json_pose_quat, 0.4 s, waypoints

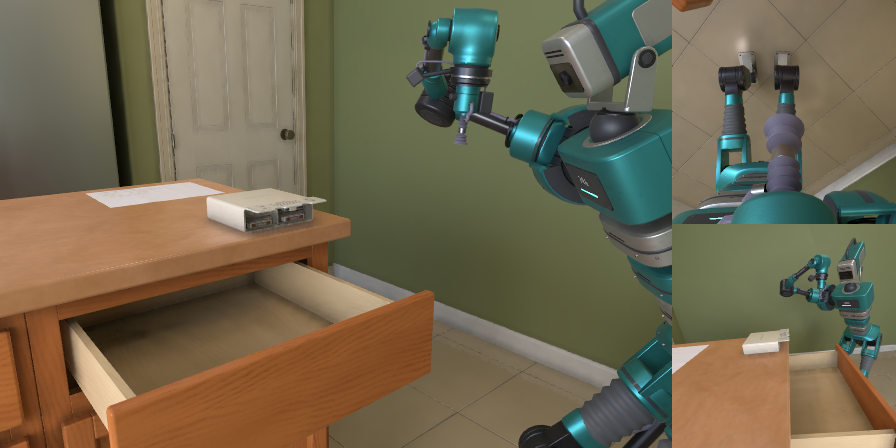R 318 -68 1073, 8 -4 -100, 23 -97 6, 40. Camera 455 845 1156, 9 -97 -25, -100 -9 0
{"arm": {"position": [0.318, -0.068, 1.073], "rotation": [0.025, 0.992, 0.115, 0.036], "gripper": 0.040}}

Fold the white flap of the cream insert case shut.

{"arm": {"position": [0.438, -0.063, 1.056], "rotation": [0.052, 0.989, -0.089, 0.104]}}
